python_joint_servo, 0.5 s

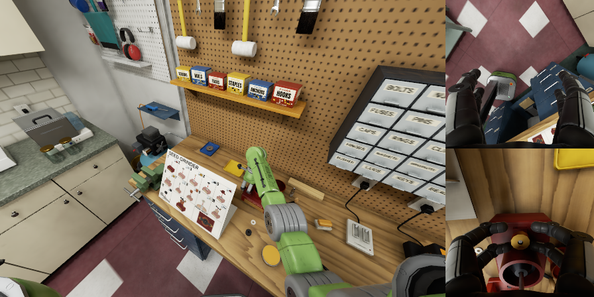R joints -2 16 56 20 36 -111 77, 605 -175 73, 0 0 -100, 78 -62 0, 34, tips 19 -25 130, 18 25 131, -18 25 130, -18 -22 129. L joints 78 7 83 26 114 155 -135, 181 668 251, 0 0 -100, 99 15 0, 126, tips 18 74 147, 18 -74 147, -18 -74 147, -18 74 147. Torso joints 831. Base. Head -2 42. Camera 119 -1 805, 75 -3 -67, -4 -100 0
right.servo_j([-0.041, 0.273, 0.971, 0.349, 0.630, -1.936, 1.343])
right.gripper.move(0.034)
right.move_thumb(0.019, -0.025, 0.130)
right.move_index(0.018, 0.025, 0.131)
right.move_middle(-0.018, 0.025, 0.130)
right.move_ring(-0.018, -0.022, 0.129)
left.servo_j([1.366, 0.119, 1.448, 0.447, 1.993, 2.701, -2.361])
left.gripper.move(0.126)
left.move_thumb(0.018, 0.074, 0.147)
left.move_index(0.018, -0.074, 0.147)
left.move_middle(-0.018, -0.074, 0.147)
left.move_ring(-0.018, 0.074, 0.147)
torso.move(0.831)
base.move(0.000, 0.000, 0.000)
head.move(-0.041, 0.725)

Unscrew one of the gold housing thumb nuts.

right.servo_j([-0.052, 0.334, 0.919, 0.324, 0.622, -1.918, 1.341])
right.move_thumb(0.019, -0.025, 0.131)
right.move_middle(-0.018, 0.025, 0.131)
right.move_ring(-0.018, -0.025, 0.130)
left.servo_j([1.367, 0.118, 1.448, 0.448, 1.994, 2.701, -2.361])
